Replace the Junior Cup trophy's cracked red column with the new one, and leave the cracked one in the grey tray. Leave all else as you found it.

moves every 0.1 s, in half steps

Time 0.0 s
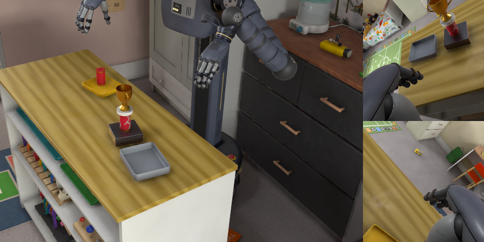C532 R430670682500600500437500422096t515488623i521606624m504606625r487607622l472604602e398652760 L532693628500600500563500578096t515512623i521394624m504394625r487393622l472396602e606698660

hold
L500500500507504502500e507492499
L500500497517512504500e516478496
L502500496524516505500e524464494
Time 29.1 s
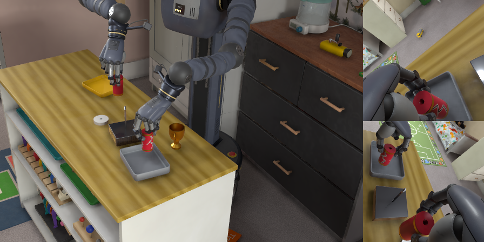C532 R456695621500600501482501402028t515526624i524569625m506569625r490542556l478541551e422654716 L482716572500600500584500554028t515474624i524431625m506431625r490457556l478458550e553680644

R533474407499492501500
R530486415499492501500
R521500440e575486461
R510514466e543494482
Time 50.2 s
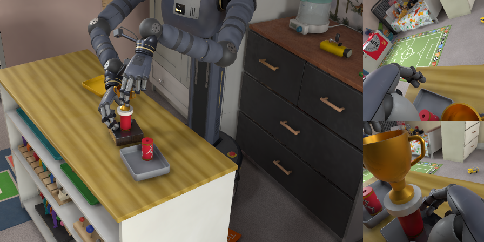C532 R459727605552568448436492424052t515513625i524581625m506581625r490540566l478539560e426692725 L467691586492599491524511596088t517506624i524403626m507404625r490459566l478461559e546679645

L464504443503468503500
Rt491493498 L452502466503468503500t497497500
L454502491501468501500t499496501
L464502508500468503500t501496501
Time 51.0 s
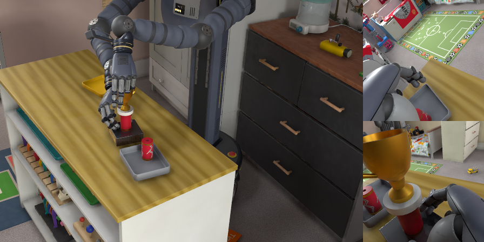C532 R459728605552568449436492424049t517515624i524577625m508582625r490540564l479539558e425692725 L457688582491599490484508598083t515501625i524403626m507404625r490459566l478461559e524666652

Rt499507500i500499500m498495500r500500497l501501497 L485476519t502502500
Rt498502500i500502501m498496500r500500497l501500497 L479496539501500499500t500501500i500501500
Rt498500500m498497501r500500497 L484504547t499501500
Rt498499500i500502500r500501498l500501498 L499504550t499496500i500504500m500505500e517526492
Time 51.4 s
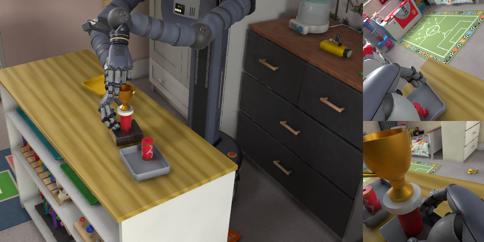C532 R459728605552568448436491424047t518517624i524578625m508581625r490540561l479539555e426692725 L454686591492599490484508598083t515502625i524404626m507404625r490459566l478461559e523666653

Rt498498500m498498500l500501500 L516504550i500504500
Rr500501501l500501501 L526506546503500497500t500492500i500504500m500505500
Rt498498500i500501500r500500502l500500502 L534514537507500493500t500497500i500504500m500505500
Rr500500502l500499502 L536524524513500491500t500497500i500504500m500505500
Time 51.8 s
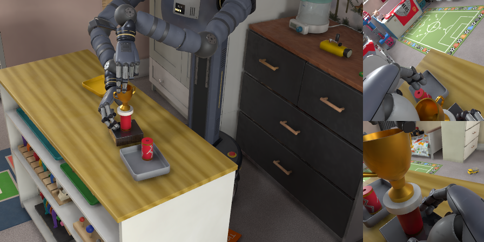C532 R459728605552568448436491424048t518517624i524579625m508581625r491541562l479540556e426692725 L460687601494600493484506599070t515496625i523410626m506411625r490459566l478461559e529673651

Rt497497500r499500502l500499502 L522530509515500489500t500497500i500504500m500505500
Rm498499501 L507530499512500489500i500504500
Rr500500501l500500501 L497518497t500497500
Rr500500501 Lt500498500i500501500m500502500
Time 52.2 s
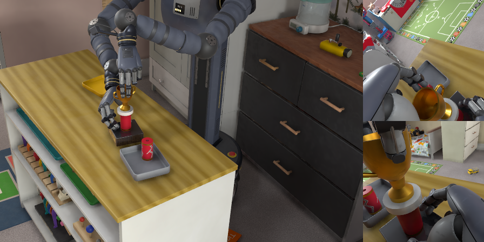C532 R459728605552568448436491424048t518517624i524580625m508581625r490541563l478539557e426692725 L462692602500600500485500599063t515493625i523414626m506415625r490459566l478461559e529674651

Lt500501500m500501500
Rr500500501l501500501 L500502497t500497500i500502500m500502500
Li500504500m500505500
L499504496t500490500i500511500m500512500
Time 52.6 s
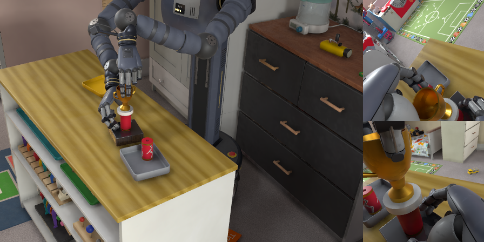C532 R459728605552568448436491424048t518517624i524580625m508581625r490541564l479539558e426692725 L462692602500600499485501599057t515490625i523417626m506419625r490459566l478461559e529674651

L499506496t500490500i500511500m500511500
Lt500490500i500505500m500501500
L499504499501512499500t500499499m500502499
L499504499501544499500t500491498i500505499m500506498r500500499l501500499
